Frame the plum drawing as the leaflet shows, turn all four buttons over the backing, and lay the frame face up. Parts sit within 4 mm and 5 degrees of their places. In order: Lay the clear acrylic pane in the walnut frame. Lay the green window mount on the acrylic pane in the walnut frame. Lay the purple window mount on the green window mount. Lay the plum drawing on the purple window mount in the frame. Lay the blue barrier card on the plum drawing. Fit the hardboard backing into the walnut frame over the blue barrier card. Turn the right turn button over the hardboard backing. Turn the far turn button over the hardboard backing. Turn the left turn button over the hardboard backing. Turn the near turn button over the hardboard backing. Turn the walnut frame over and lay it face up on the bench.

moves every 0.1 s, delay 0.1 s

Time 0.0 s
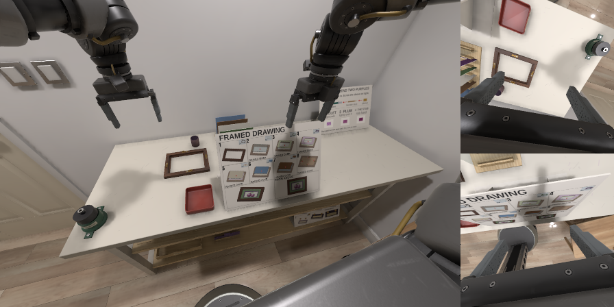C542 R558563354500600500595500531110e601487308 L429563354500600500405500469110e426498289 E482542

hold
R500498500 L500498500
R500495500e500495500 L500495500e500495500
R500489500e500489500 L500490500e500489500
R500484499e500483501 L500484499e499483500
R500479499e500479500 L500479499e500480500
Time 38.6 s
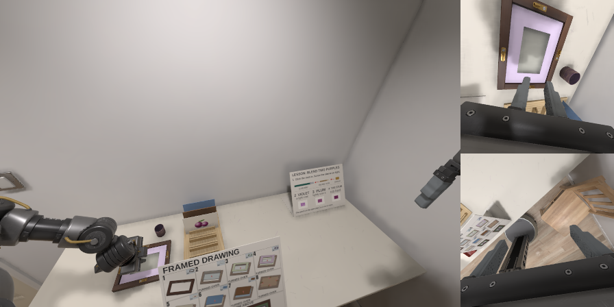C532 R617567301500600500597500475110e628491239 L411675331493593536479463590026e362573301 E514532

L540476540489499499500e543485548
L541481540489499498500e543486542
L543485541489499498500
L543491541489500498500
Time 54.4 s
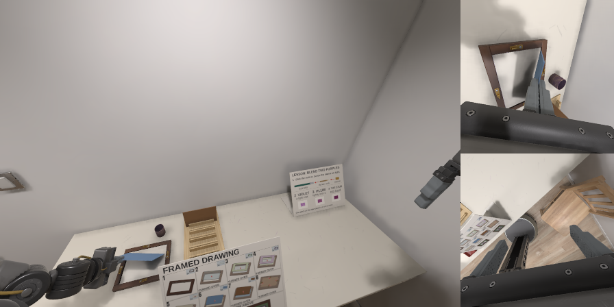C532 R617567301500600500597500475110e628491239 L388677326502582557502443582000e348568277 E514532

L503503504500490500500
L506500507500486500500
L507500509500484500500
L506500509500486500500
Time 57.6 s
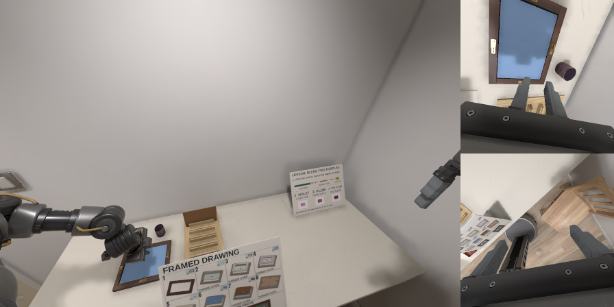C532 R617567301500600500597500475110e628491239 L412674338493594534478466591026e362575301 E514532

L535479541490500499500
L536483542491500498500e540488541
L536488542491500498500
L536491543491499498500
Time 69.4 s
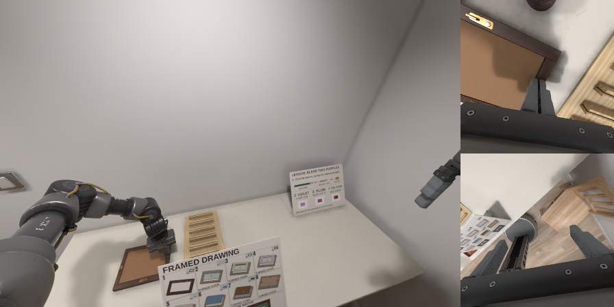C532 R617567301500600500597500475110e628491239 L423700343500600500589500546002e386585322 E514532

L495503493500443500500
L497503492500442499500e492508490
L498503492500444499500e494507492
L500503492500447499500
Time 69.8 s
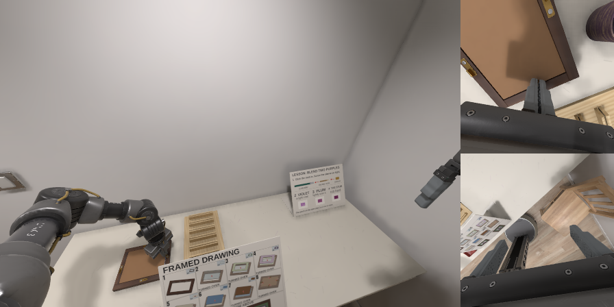C532 R617567301500600500597500475110e628491239 L421700341500600501537500593002e382588318 E514532

L501503494499458499500
L501503496499470499500
L501503498499484499500
L501503499500492499516
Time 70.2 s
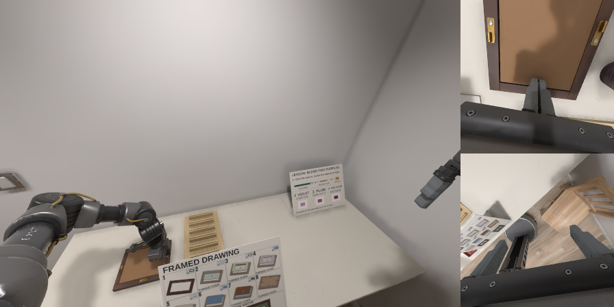C532 R617567301500600500597500475110e628491239 L421700338499600500482500598002e380590316 E514532

L501503500
hold
hold
L500498500500500500500
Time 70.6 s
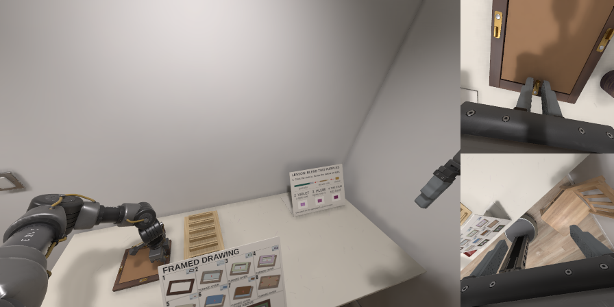C532 R617567301500600500597500475110e628491239 L421700338500600500475500597018e380591315 E514532

L500489500500501500500
L497480502500502500500
L482477508
L466481514
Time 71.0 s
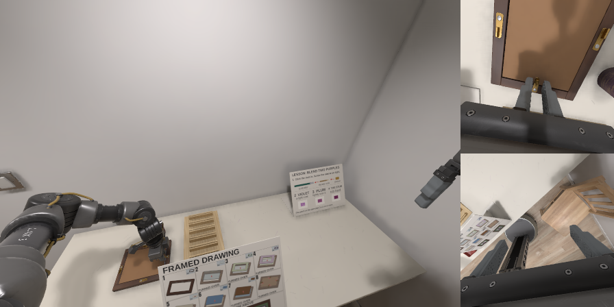C532 R617567301500600500597500475110e628491239 L421697338500600500476500597018e379589315 E514532

L453485519
L450489521
L450492521e487487491
L454495520e492489495
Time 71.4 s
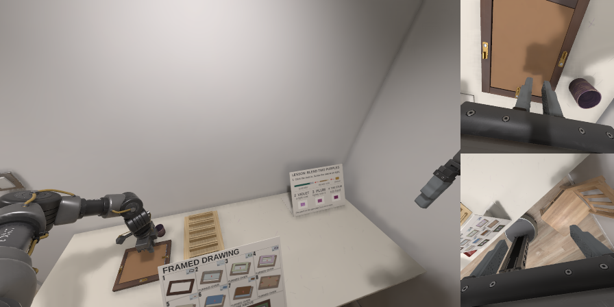C532 R617567301500600500597500475110e628491239 L406691344500600500477500597018e372582311 E514532

L470497513
L487499506
hold
hold
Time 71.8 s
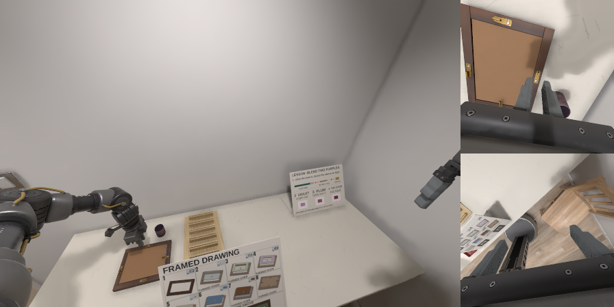C532 R617567301500600500597500475110e628491239 L393689350500600500477500597018e370580310 E514532

hold
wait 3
L500500499
hold
hold
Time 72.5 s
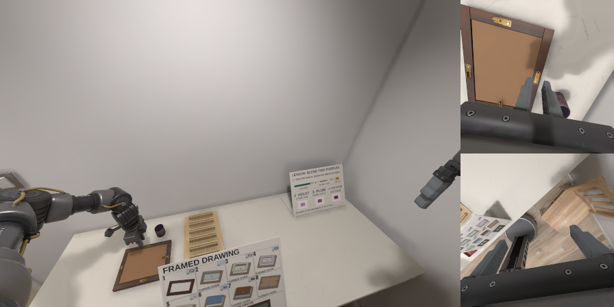C532 R617567301500600500597500475110e628491239 L393690350500600500477500597018e370580310 E514532

hold
L500514501
L500527502500501500500
L500529501
L500519501
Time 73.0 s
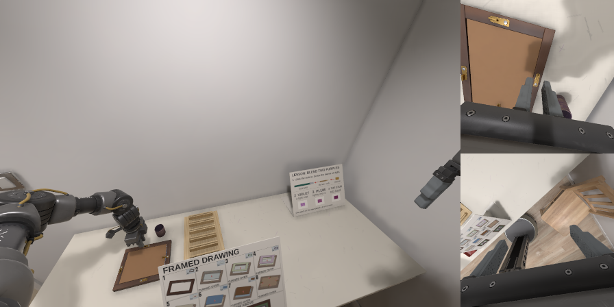C532 R617567301500600500597500475110e628491239 L393694350500600500477500597018e371583311 E514532

L500510500501500500500
L500504500501500500482
hold
hold
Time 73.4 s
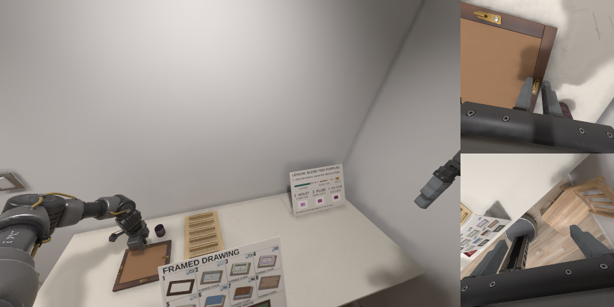C532 R617567301500600500597500475110e628491239 L393700350500600500478500597018e373586311 E514532

hold
L500500500500499500500
L500501499500496500500
L500503499500491500500
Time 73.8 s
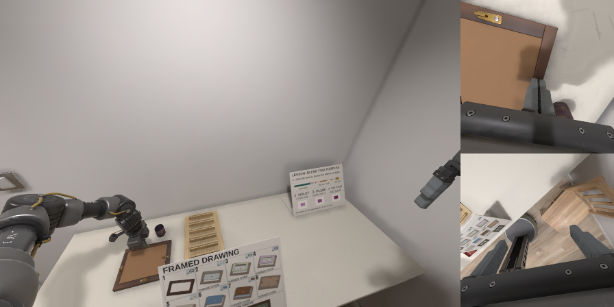C532 R617567301500600500597500475110e628491239 L393700350500600500477500597002e373586311 E514532

L501503497500479500500
L502503495500466500500
L504503494500453500500
L505503494500446499500e497505495
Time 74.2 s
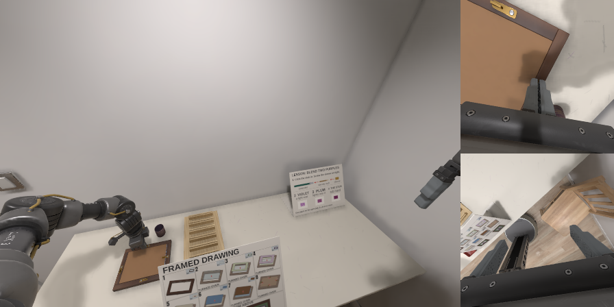C532 R617567301500600500597500475110e628491239 L393700350500600501455499589002e372587310 E514532

L507503495500442499500
L508503496500442499500
L508503498500443499500
L508503499500447499500
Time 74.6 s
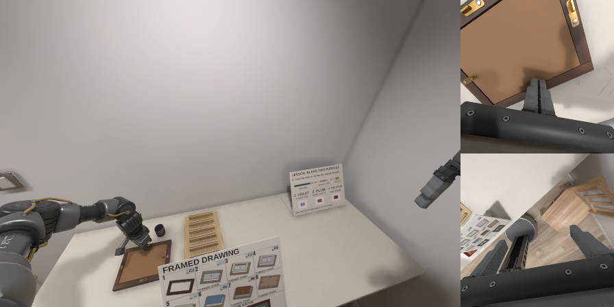C532 R617567301500600500597500475110e628491239 L395699347499600501407499538002e371589308 E514532

L506503500500458499500
L504503501500470500500
L502503501500484500500
L501503501500493500516
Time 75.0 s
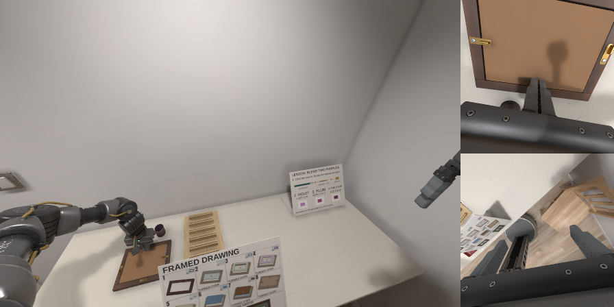C532 R617567301500600500597500475110e628491239 L398699347500600500402500482002e372592307 E514532

hold
hold
hold
L500498499
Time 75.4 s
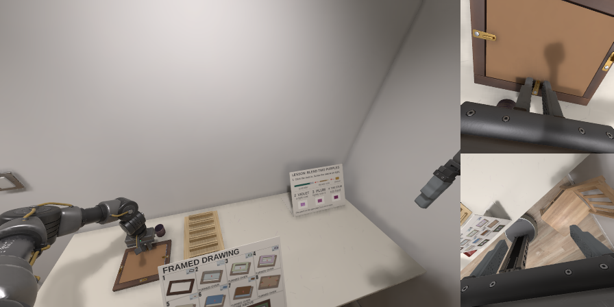C532 R617567301500600500597500475110e628491239 L398700347500600500403500476018e372592307 E514532

L500489499500501500500
L499481498500505500500
L495481495500521500500
L491487490500538500500e489483496
